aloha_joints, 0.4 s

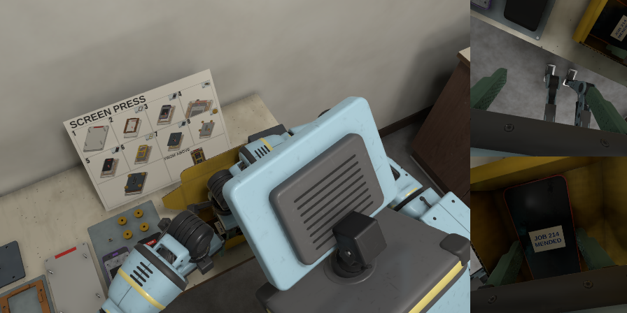R joints 131 5 -97 90 96 -80 6, 475 67 26, 1 7 -100, 98 -20 0, 71. L joints 146 53 -87 129 113 -97 78, 380 206 153, 0 0 -100, 0 -100 0, 110. Torso joints 294. Base. Camera 63 329 1148, 43 -32 -84, -62 -78 -2
[2.545, 0.917, -1.524, 2.256, 1.971, -1.689, 1.370, 1.00, 2.282, 0.080, -1.691, 1.569, 1.684, -1.392, 0.106, 0.65, 0.294, 0.000, 0.000, 0.000]

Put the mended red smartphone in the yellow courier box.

[2.545, 0.917, -1.524, 2.257, 1.971, -1.689, 1.370, 1.00, 2.269, 0.102, -1.701, 1.597, 1.666, -1.379, 0.113, 0.55, 0.294, 0.000, 0.000, 0.000]
